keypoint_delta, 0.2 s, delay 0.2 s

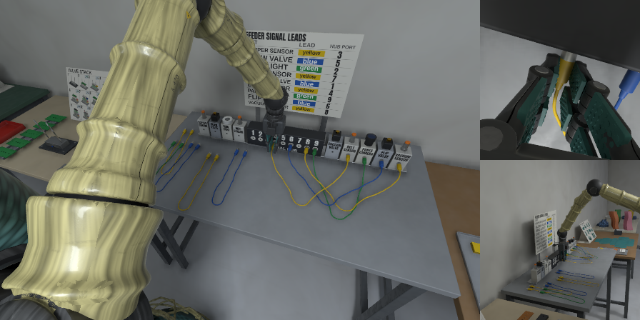R 98 658 739, 0 100 0, 94 0 -35, 13. Base. Camera 722, -5 70 71, 100 7 0

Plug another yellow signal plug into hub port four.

R504500510511500496487500505 B500500500
